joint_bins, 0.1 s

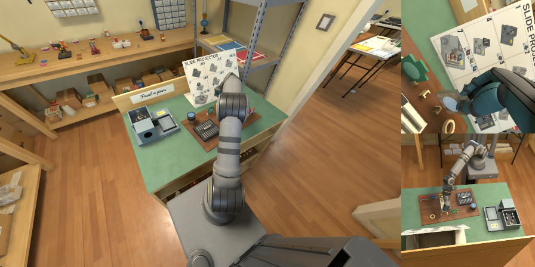R joints 34 39 -8 73 35 32 -75, 553 -350 109, 4 -34 -94, 99 10 0, 5, tips 13 30 105, 19 48 106, 5 47 106. Torso joints 536. Base. Camera 5 120 641, 53 -31 -79, -51 -86 0

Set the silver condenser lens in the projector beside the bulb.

126 122 126 131 126 131 131 0 128 128 128 128 128 128 128 128 128 128 128 128 128
